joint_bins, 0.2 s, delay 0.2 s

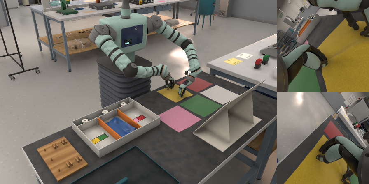R joints 62 5 -89 83 62 -47 25, 284 183 12, 0 -1 -100, 5 100 -1, 12, tips 13 28 104, 18 51 105, 3 53 105. L joints 39 49 -55 87 112 -65 -50, 416 173 11, 0 -1 -100, 5 100 -1, 1, tips 14 -36 101, 17 -48 104, 3 -52 104. Torso joints 316. Base. Camera 1305 -984 856, -66 56 -50, 65 76 0

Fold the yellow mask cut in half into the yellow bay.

128 128 128 128 128 128 128 77 128 127 128 128 129 128 128 128 128 128 128 128 128 128 128 128 23 128 129 128 128 128 128 128 128 128 128 128 128 128
